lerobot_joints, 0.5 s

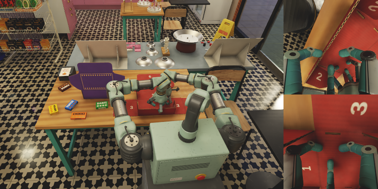R joints 92 12 -105 68 -110 92 57, 586 -55 3, 0 0 -100, -87 50 0, 46, tips 0 -31 133, 26 16 132, -27 15 133. L joints 91 15 -90 101 -129 109 110, 473 9 65, 9 0 -100, 51 86 5, 46, tips 0 31 133, 27 -15 132, -27 -15 133. Torso joints 248. Base. Camera -390 232 985, 73 -9 -67, -11 -99 1
{"right_j1.pos": 91.8, "right_j2.pos": 11.8, "right_j3.pos": -104.7, "right_j4.pos": 68.0, "right_j5.pos": -110.3, "right_j6.pos": 92.1, "right_j7.pos": 57.5, "right_grip.pos": 32, "right_thumb_x.pos": 0.0, "right_thumb_y.pos": -31.0, "right_thumb_z.pos": 132.8, "right_index_x.pos": 26.1, "right_index_y.pos": 15.6, "right_index_z.pos": 132.4, "right_middle_x.pos": -27.5, "right_middle_y.pos": 14.8, "right_middle_z.pos": 132.5, "left_j1.pos": 91.4, "left_j2.pos": 15.2, "left_j3.pos": -90.2, "left_j4.pos": 101.4, "left_j5.pos": -128.9, "left_j6.pos": 108.9, "left_j7.pos": 110.2, "left_grip.pos": 32, "left_thumb_x.pos": 0.0, "left_thumb_y.pos": 31.1, "left_thumb_z.pos": 133.0, "left_index_x.pos": 27.0, "left_index_y.pos": -15.2, "left_index_z.pos": 132.4, "left_middle_x.pos": -26.7, "left_middle_y.pos": -15.4, "left_middle_z.pos": 132.5, "t1.pos": 247.9, "forward.pos": 0.0, "left.pos": 0.0, "turn_left.pos": 0.0}

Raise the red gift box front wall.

{"right_j1.pos": 90.9, "right_j2.pos": 11.6, "right_j3.pos": -105.0, "right_j4.pos": 67.4, "right_j5.pos": -110.5, "right_j6.pos": 91.6, "right_j7.pos": 57.4, "right_grip.pos": 34, "right_thumb_x.pos": 0.0, "right_thumb_y.pos": -31.1, "right_thumb_z.pos": 134.3, "right_index_x.pos": 27.5, "right_index_y.pos": 15.1, "right_index_z.pos": 134.9, "right_middle_x.pos": -29.5, "right_middle_y.pos": 15.8, "right_middle_z.pos": 134.5, "left_j1.pos": 91.7, "left_j2.pos": 14.8, "left_j3.pos": -90.2, "left_j4.pos": 94.5, "left_j5.pos": -124.1, "left_j6.pos": 109.4, "left_j7.pos": 102.3, "left_grip.pos": 58, "left_thumb_x.pos": 0.0, "left_thumb_y.pos": 54.2, "left_thumb_z.pos": 146.3, "left_index_x.pos": 42.5, "left_index_y.pos": -26.6, "left_index_z.pos": 147.5, "left_middle_x.pos": -45.4, "left_middle_y.pos": -26.0, "left_middle_z.pos": 145.4, "t1.pos": 247.6, "forward.pos": 0.0, "left.pos": 0.1, "turn_left.pos": 0.0}
